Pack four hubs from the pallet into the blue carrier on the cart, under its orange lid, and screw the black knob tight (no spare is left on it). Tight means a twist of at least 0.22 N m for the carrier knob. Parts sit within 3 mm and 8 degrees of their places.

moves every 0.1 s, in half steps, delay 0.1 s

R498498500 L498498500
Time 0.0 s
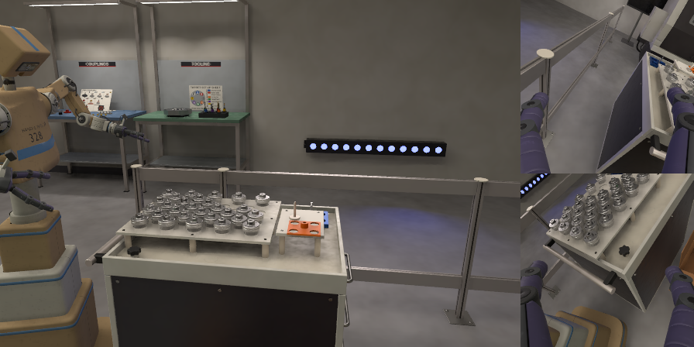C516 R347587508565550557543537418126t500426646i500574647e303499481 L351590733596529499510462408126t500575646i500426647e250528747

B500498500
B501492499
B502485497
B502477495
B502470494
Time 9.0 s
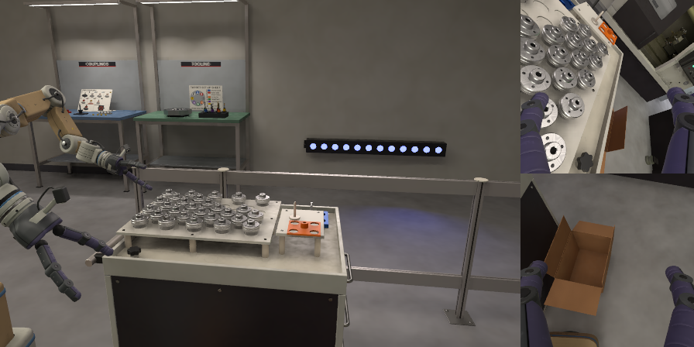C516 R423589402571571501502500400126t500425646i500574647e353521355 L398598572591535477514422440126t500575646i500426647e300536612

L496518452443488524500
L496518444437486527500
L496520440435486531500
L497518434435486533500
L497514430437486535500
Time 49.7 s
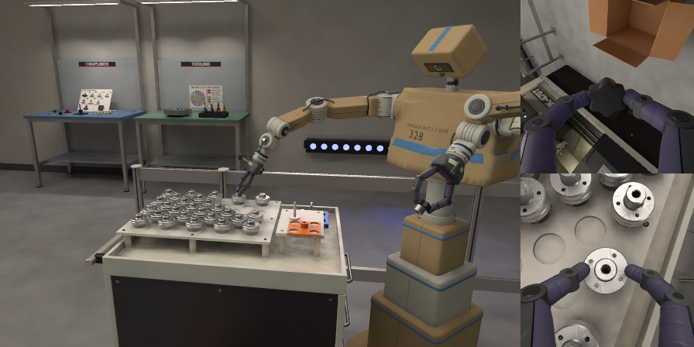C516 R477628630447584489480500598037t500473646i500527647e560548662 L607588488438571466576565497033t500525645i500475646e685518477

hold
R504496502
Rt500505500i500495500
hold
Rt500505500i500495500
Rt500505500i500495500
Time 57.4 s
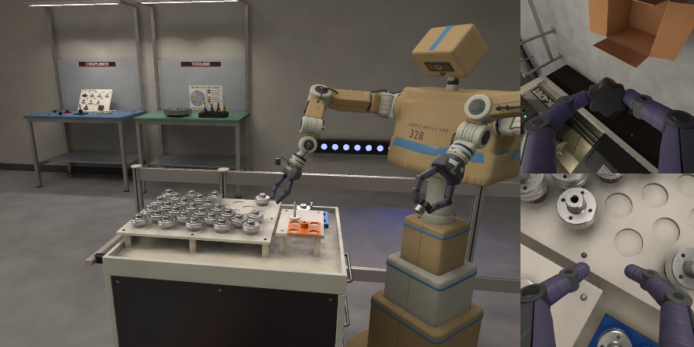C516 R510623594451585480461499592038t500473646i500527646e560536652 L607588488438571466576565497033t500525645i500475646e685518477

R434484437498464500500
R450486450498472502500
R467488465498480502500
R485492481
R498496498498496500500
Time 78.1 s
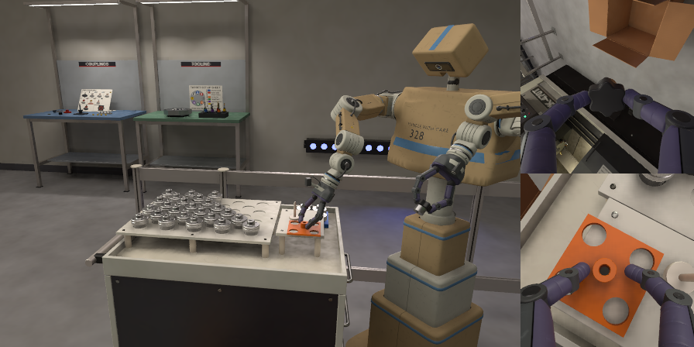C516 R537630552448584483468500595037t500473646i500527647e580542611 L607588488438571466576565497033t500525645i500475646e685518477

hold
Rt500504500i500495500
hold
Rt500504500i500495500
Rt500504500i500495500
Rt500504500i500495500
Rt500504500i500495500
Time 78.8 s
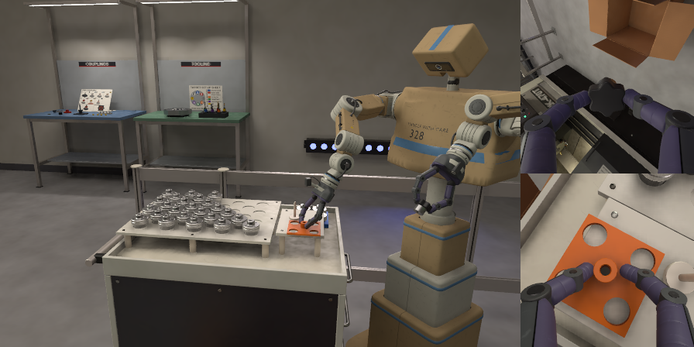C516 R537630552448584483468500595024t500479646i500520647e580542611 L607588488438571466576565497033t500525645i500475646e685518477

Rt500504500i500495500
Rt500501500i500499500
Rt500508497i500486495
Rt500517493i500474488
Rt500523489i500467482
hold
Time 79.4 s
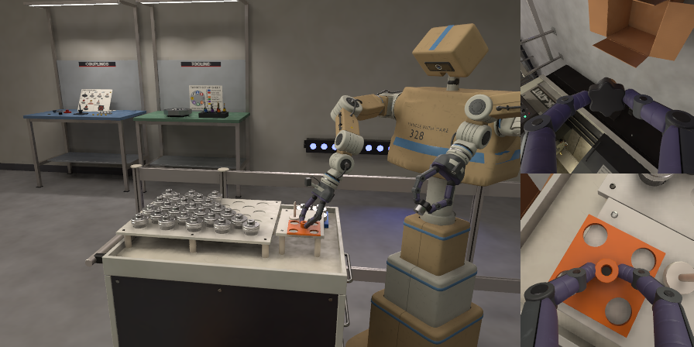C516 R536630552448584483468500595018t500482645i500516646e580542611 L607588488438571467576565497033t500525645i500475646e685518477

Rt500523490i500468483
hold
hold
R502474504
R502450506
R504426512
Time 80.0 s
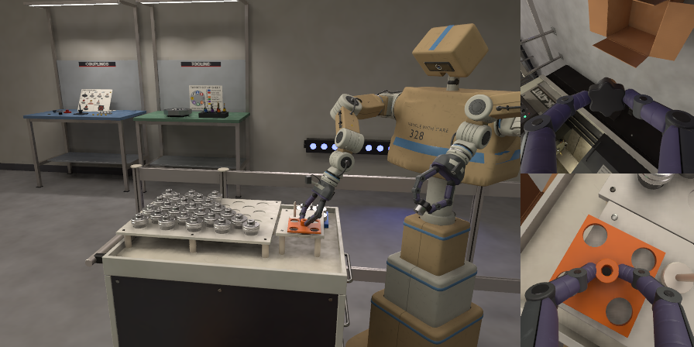C516 R537624552448584482468500595017t500482645i500516646e579539612 L607588488438571467576565497033t500525645i500475646e685518477

R505410522500502500500
R510410540
R516422559
R517444581
R520470597
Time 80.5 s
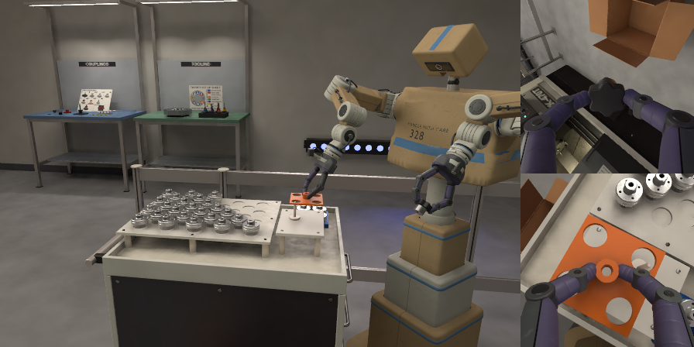C516 R540604565448583482469501595017t500482645i500516646e573522625 L607588488438571467576565497033t500525645i500475646e685518477

R522496601500502498500
R522514599
R522524597
R522528597502502500500
R524532599
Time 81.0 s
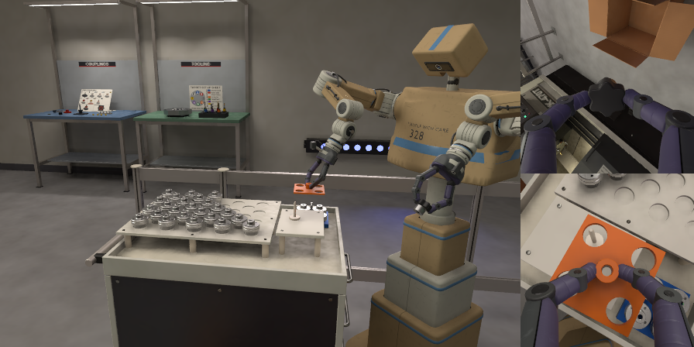C516 R545608591448583482469501595017t500482645i500516646e565521644 L607588488438571467576565497033t500525645i500475646e685518477

R524534599502502498500
R522532597e490516552
R522536591502502500500
R521548579
R517560563
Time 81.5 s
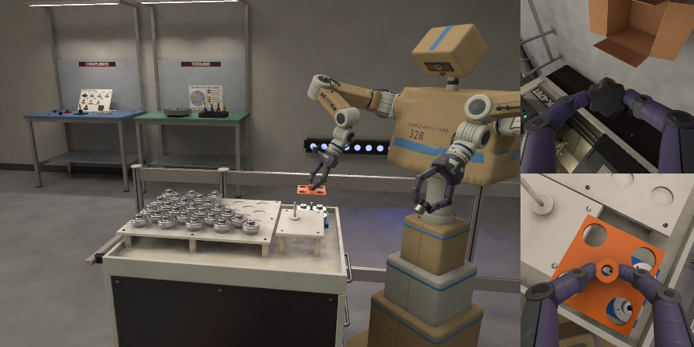C516 R551619615448584483470501596017t500482645i500516646e561527659 L607588488438571467576565497033t500525645i500475646e685518477

R511556536
R504542512500502500500
R502520502
R504504500
hold
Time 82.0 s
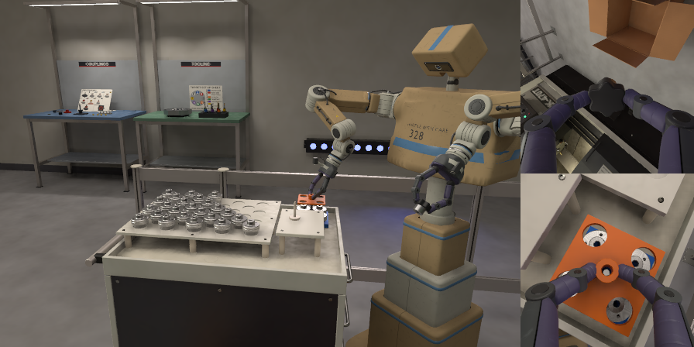C516 R552629620448584484471500596017t500482645i500516646e560536661 L607588488438571466576565497033t500525645i500475646e685518477

hold
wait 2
R502498498
hold
R504496498
hold
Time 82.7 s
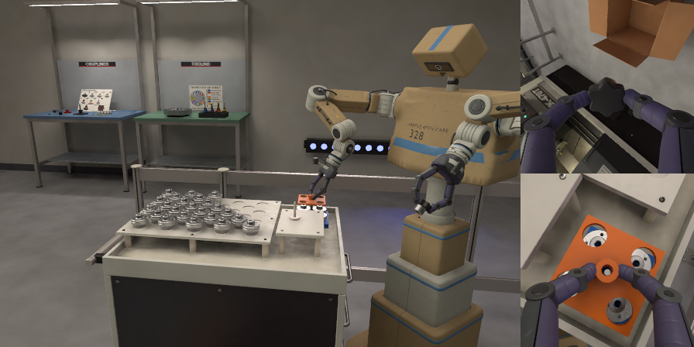C516 R552629620448584484471500596017t500482645i500516646e560536661 L607588488438571466576565497033t500525645i500475646e685518477

hold
hold
R502500502
R502504504500502500500
R502506504
R502508502
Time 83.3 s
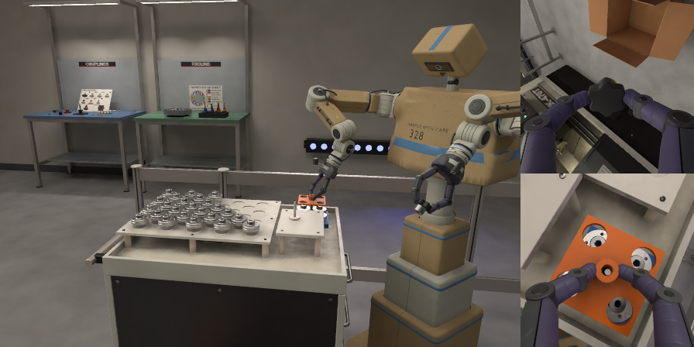C516 R552630620448584485472500596017t500482645i500516646e560537660 L607588488438571466576565497033t500525645i500475646e685518477

R502508502
R504508502
R504508502
R502508500e500514506
R502508500e500522512
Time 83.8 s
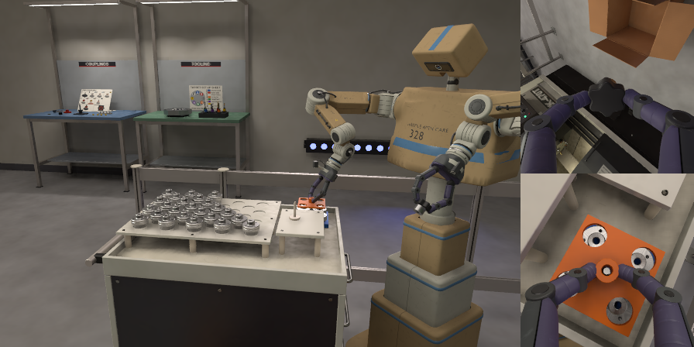C516 R552633620448584485472500596017t500482645i500516646e560540661 L607588488438571466576565497033t500525645i500475646e685518477

R504508502e500520510
R502506502e502514508
R502506500
R504508500
R504508500
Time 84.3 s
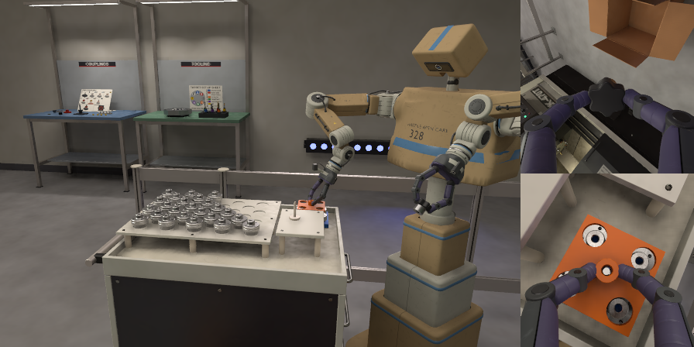C516 R552636620448584485472500596017t500482645i500516646e560544662 L607588488438571466576565497033t500525645i500475646e685518477

R502506500
R502508502
R504508502e500516510
R504508500e502520510
R502508500e502518510
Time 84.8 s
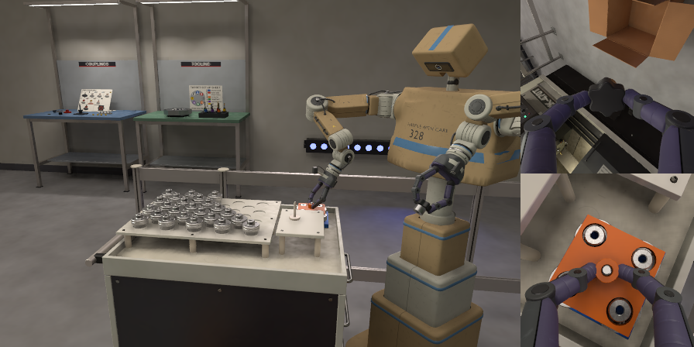C516 R552639620448584485472500596017t500482645i500516646e560547664 L607588488438571466576565497033t500525645i500475646e685518477

R502504502e502512510
R504500502
hold
hold
R502496500t500518492i500473487
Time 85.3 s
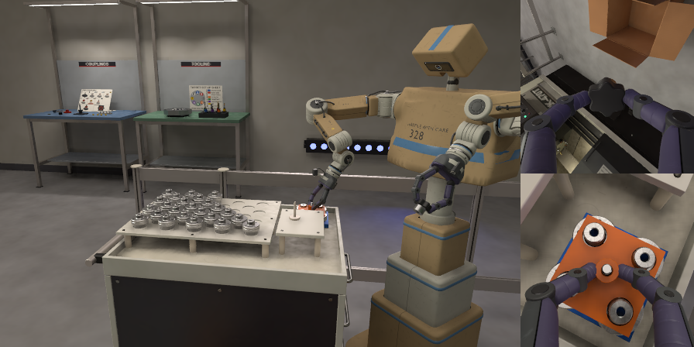C516 R552640620448584485472500596017t500482645i500516646e560549665 L607588488438571466576565497033t500525645i500475646e685518477

R502494500t500507497i500489496
R502492500t500499500i500501500
R502486500t500497500i500503500
R498468500500500502500t500496500i500504500
R490450496498498504500t500491500i500509500
R467438483498494508500t500493500
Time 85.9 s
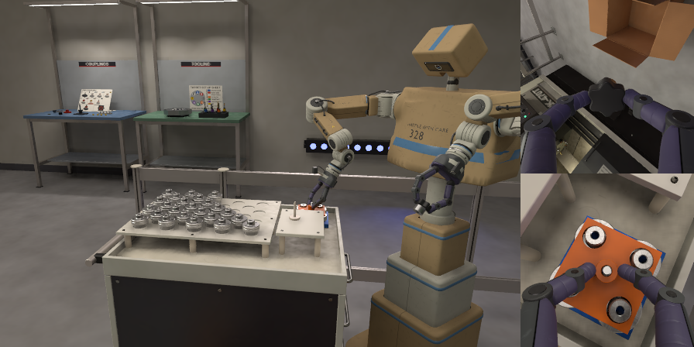C516 R551636620447583484472501596026t500478645i500520646e560545665 L607588488438571466576565497033t500525645i500475646e685518477

R441434472496490512500t500496500i500505500
R427436465495490514500i500502500
R427440465495490514500
R441450472496492512500
R461464482496494510500
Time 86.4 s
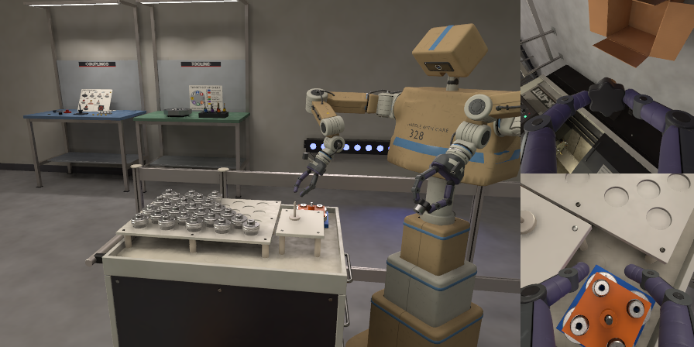C516 R534620611440577476464500593038t500472646i500527647e561538673 L607588488438571466576565497033t500525645i500475646e685518477

R482480491498496506500
R498492498
hold
hold
hold
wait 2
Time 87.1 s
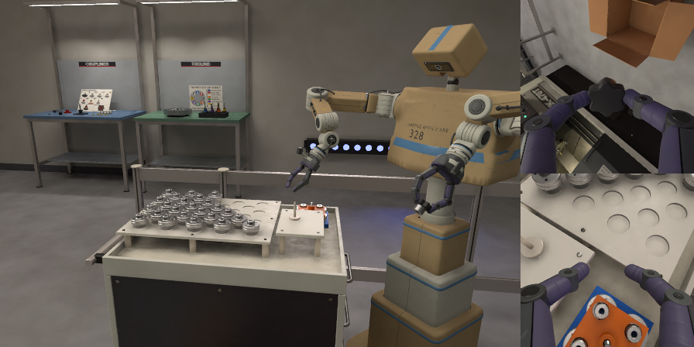C516 R530616609438574474461500592038t500472646i500527647e561537674 L607588488438571466576565497033t500525645i500475646e685518477

R504498502
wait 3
B500500498
B500499492
B499499484
B499500476
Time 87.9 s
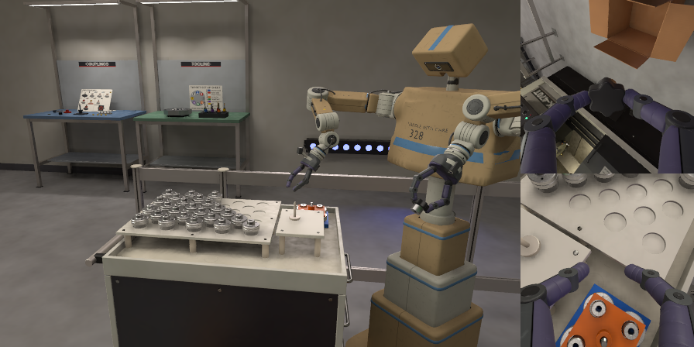C516 R530616613438574476464500593038t500472646i500527647e563537678 L604588490437571468576565495033t500525645i500475646e682518477

B499500468
B499499459
B498499452
B498499445
B498499440
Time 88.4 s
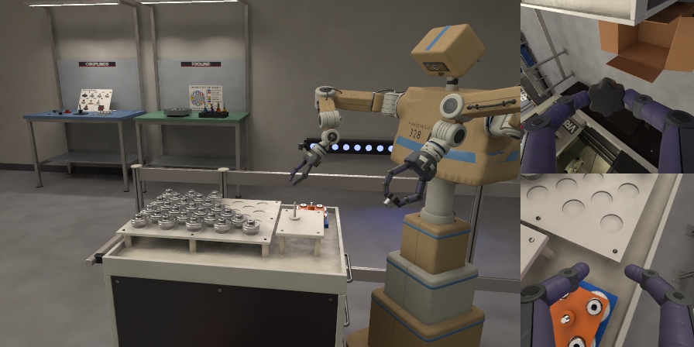C516 R534616638435574486480500598038t500472646i500527647e577537696 L586588504433571479574565483033t500525645i500475646e661518478

B498499435
B497499429
B497498425
B497498422
B497499421
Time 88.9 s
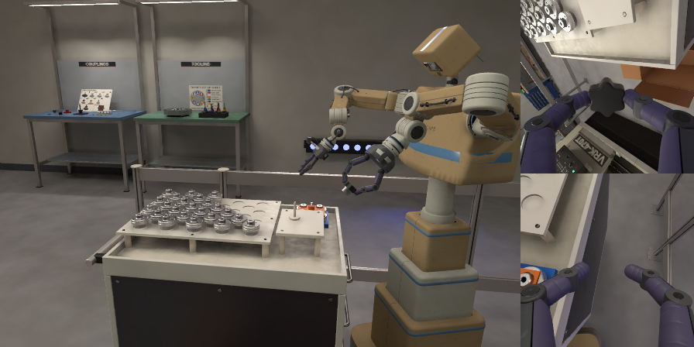C516 R550616676433574505507500600038t500472646i500527647e607537720 L564588533430571498567565463033t500525645i500475646e628518488

B497499419
B498499419
B498499420
B497499420
B497498424
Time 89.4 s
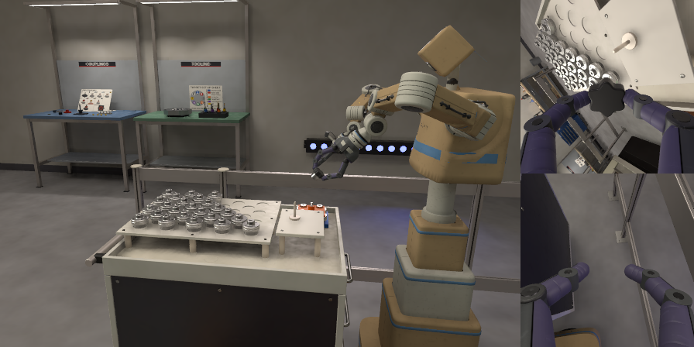C516 R578616712438574525537500593038t500472646i500527647e646537737 L548588572432571519552565445033t500525645i500475646e596518509

B497498426
B498499433
B498499437
B498499441
B498499448
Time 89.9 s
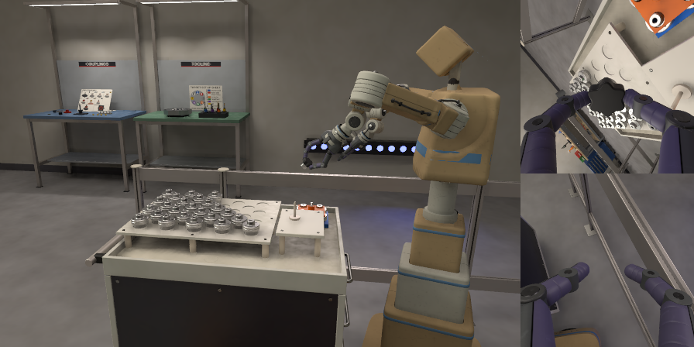C516 R610616734446574540560500580038t500472646i500527647e682537741 L545588607440571536536565433033t500525645i500475646e575518533

B498499457
B499500464
B499500471
B499499479
B500500488
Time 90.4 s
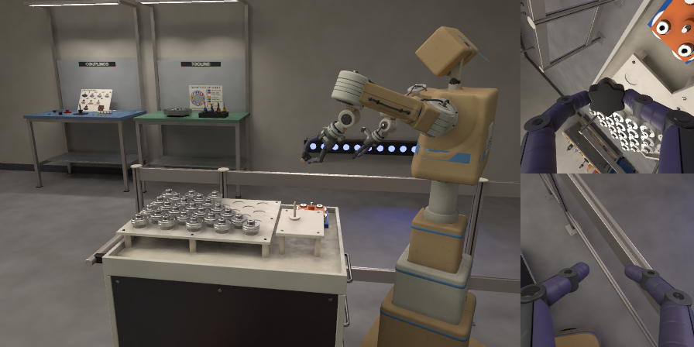C516 R628616742452574546570500572038t500472646i500527647e700537739 L547588624445571544527565429033t500525645i500475646e567518548

hold
hold
hold
hold
hold
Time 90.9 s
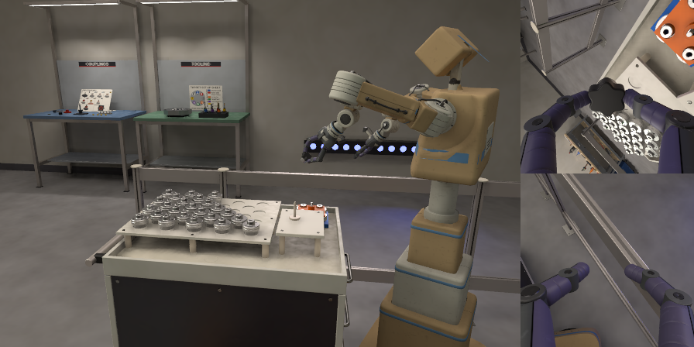C516 R628616742452574547570500571038t500472646i500527647e700537739 L547588625445571544527565429033t500525645i500475646e566518548

L504506496498496494500
L506516494496490488500
L508524494493484482500
L510532494491480478500
L512536494491478476500
L510536492491476474500
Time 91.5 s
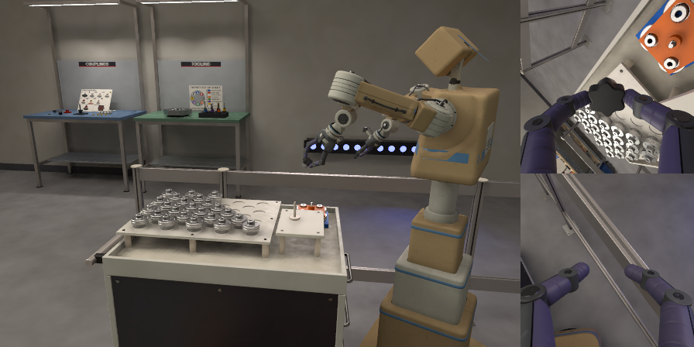C516 R628616742452574547570500571038t500472646i500527647e700537739 L548596624452581533545555430033t500525645i500475646e566519555

L510536490491478474500
L510536490491478474500
L508536492491478474500
L508536492491478474500
L510536492491478474500
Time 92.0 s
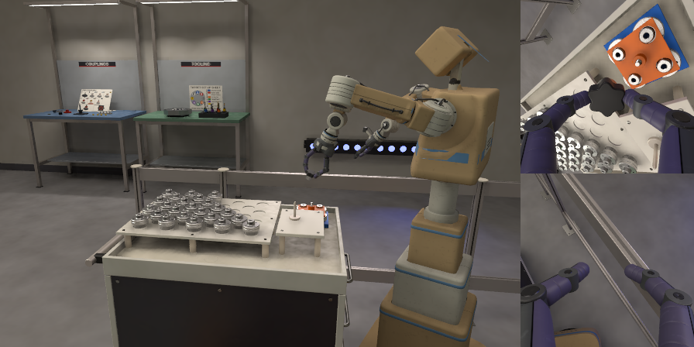C516 R628616742452574547570500571038t500472646i500527647e700537739 L551607621469594516571534439033t500524645i500475646e565524561

L508538492491478474500
L506538492491478476500e499522526
L504538494491478476500e501522530
L502538496493478476500e503526536
L500536498493480478500
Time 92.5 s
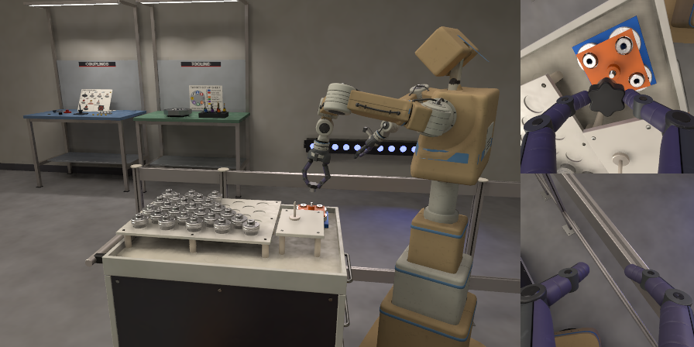C516 R628616742452574547570500571038t500472646i500527647e700537739 L553619620491600503588510454032t500524645i500475646e564530569

L500536498495488486500
L502532498498496494500
L502518498
hold
hold
